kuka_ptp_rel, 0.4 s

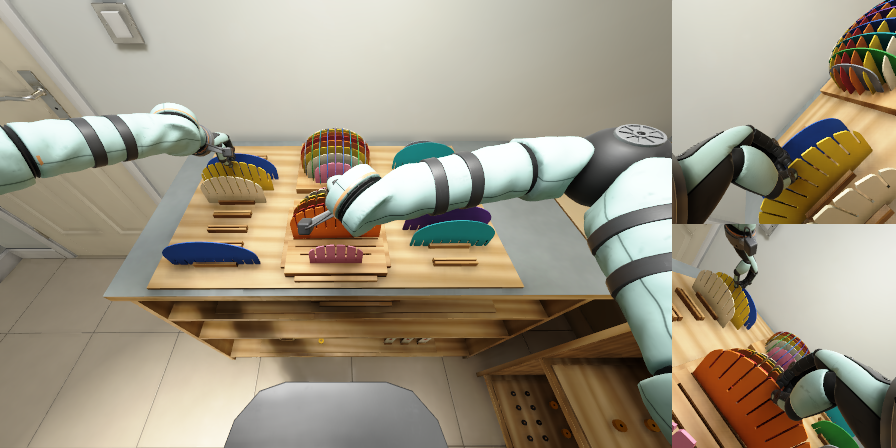R joints 92 40 -81 119 70 -100 126, 479 1 993, 20 3 -98, 97 16 20, 0, tips 15 38 101, 19 48 104, 5 46 102. L joints 90 63 -93 80 76 -46 68, 668 282 963, 12 0 -99, -99 0 -12, 0, tips 14 -36 102, 18 -45 102, 5 -45 101. Torso joints 251. Base. Head 0 45. Camera 136 1 1371, 62 0 -78, 0 -100 0

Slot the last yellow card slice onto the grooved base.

R: PTP_REL {A1 -0.59, A2 -0.22, A3 -0.29, A4 -0.26, A5 -0.88, A6 0.28, A7 -0.06}
